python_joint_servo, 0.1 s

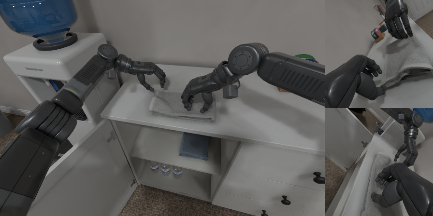R joints 108 19 -91 76 108 -56 -28, 593 35 420, 7 0 -100, 18 98 1, 30, tips 15 24 124, 21 69 125, 4 69 125, -13 70 121, -28 72 109. L joints 89 30 -53 40 114 -75 -70, 708 210 408, 13 -36 -92, -32 87 -38, 31, tips 15 -24 124, 21 -70 125, 4 -69 125, -13 -70 121, -28 -72 109. Torso joints 144. Camera 197 25 789, 69 23 -68, 26 -96 -6
right.servo_j([1.887, 0.336, -1.583, 1.318, 1.883, -0.983, -0.497])
right.gripper.move(0.030)
right.move_thumb(0.015, 0.024, 0.124)
right.move_index(0.021, 0.069, 0.125)
right.move_middle(0.004, 0.069, 0.125)
right.move_ring(-0.013, 0.070, 0.121)
right.move_little(-0.028, 0.072, 0.109)
left.servo_j([1.551, 0.532, -0.929, 0.705, 1.993, -1.302, -1.222])
left.gripper.move(0.031)
left.move_thumb(0.015, -0.024, 0.124)
left.move_index(0.021, -0.070, 0.125)
left.move_middle(0.004, -0.069, 0.125)
left.move_ring(-0.013, -0.070, 0.121)
left.move_little(-0.028, -0.072, 0.109)
torso.move(0.144)

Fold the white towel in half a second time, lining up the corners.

right.move_middle(0.004, 0.070, 0.125)
left.servo_j([1.534, 0.512, -0.870, 0.628, 2.019, -1.232, -1.261])
left.move_middle(0.004, -0.070, 0.125)
left.move_ring(-0.012, -0.069, 0.121)
left.move_little(-0.027, -0.072, 0.109)
